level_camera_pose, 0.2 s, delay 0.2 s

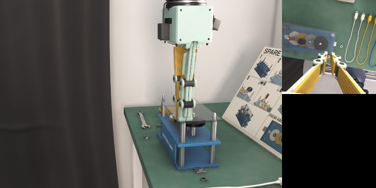R 102 218 680, 1 100 0, 20 0 -98, 12. Base. Camera 370, 0 25 97, 100 0 0
R525554420501600500520500402012 B500500500

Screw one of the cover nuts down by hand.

R525554420500600500453500412000
